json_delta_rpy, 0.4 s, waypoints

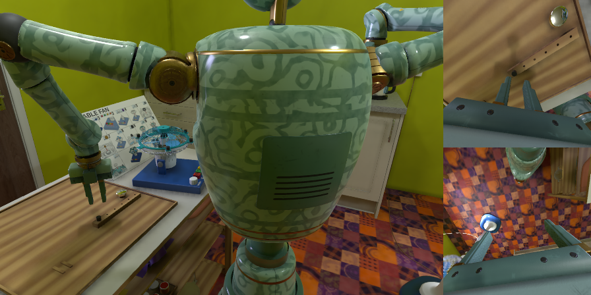R 234 -399 402, 0 0 -100, 57 82 1, 110. L 181 488 98, 0 -1 -100, 13 -99 1, 26. Base. Camera -606 246 573, 91 -17 -38, -18 -98 0

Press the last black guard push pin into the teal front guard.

{"right": {"position": {"x": 0.5, "y": -0.1, "z": -0.1}}, "left": {"position": {"x": -4.2, "y": 6.3, "z": -19.7}}, "base": {"forward": -0.1, "left": 0.1, "turn_left": 0.0}}
